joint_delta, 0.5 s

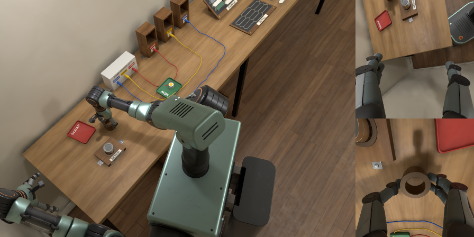R joints 35 11 54 9 -90 14, 592 -345 50, 0 -1 -100, 93 -36 0, 49, tips 0 -33 145, 12 33 147, -12 33 147. L joints 43 -5 74 24 -112 -26, 615 98 252, 3 -43 -90, -77 57 -30, 126, tips 0 75 145, 12 -74 147, -12 -74 147. Torso joints 867. Base. Camera -25 295 1368, 19 -49 -85, -96 -28 -5

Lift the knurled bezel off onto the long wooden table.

R510496449497540495486t500524493i500481496m500481496
